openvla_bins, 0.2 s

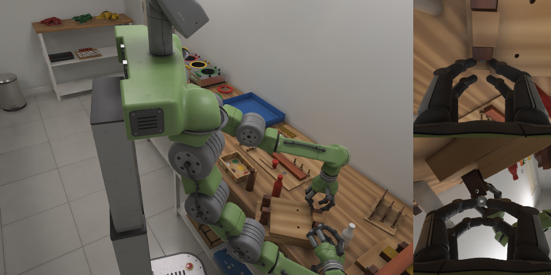R 417 327 1043, 16 -50 85, -87 -48 -12, 13, tips 19 -15 132, 18 14 132, -18 6 131, -18 -6 130. L 438 267 1163, -5 81 59, -98 -16 14, 21, tips 18 19 147, 18 -18 146, -18 -17 146, -18 17 147. Base. Camera 961, 4 -80 -59

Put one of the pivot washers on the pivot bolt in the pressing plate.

128 128 128 128 128 128 0 128 128 128 128 128 128 128 128 128 128 128 128 128 120 124 128 128 128 40 128 127 128 128 128 128 128 127 128 128 128 128 128 128 128
